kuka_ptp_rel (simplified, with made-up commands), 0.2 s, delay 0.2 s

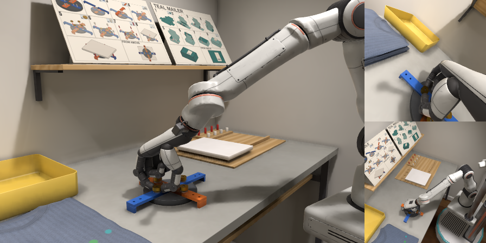R joints -61 18 106 -51 36 58, 414 523 23, 0 0 -100, 90 43 0, 8, tips 21 45 155, 26 85 156, 9 63 99, -14 59 88, -31 58 80. Torso joints 368. Base. Camera -263 913 358, 81 -56 -18, -57 -82 0

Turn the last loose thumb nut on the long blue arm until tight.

GRIP(15.2)
SET_thumb({thumb_x -2.1, thumb_y -2.7, thumb_z 0.2})
SET_index({index_x 2.7, index_y 2.6, index_z 0.1})
